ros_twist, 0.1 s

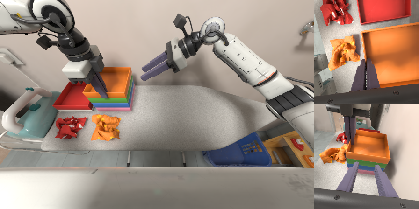R 498 50 1062, 0 82 -57, 100 0 0, 44. L 421 212 1017, 0 1 -100, 100 0 0, 3. Base. Head 0 55. Camera 142 0 1343, 57 0 -82, 0 -100 0

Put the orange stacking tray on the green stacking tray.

right_twist: {linear: {x: 0.000, y: 0.000, z: 0.000}, angular: {x: 0.00, y: 0.00, z: 0.00}}
right_gripper: {position: 0.044}
left_twist: {linear: {x: 0.000, y: 0.000, z: 0.000}, angular: {x: 0.00, y: 0.00, z: 0.00}}
left_gripper: {position: 0.022}
cmd_vel: {linear: {x: 0.000, y: 0.000}, angular: {z: 0.00}}
head: {pan: 0.00, tilt: 0.00}
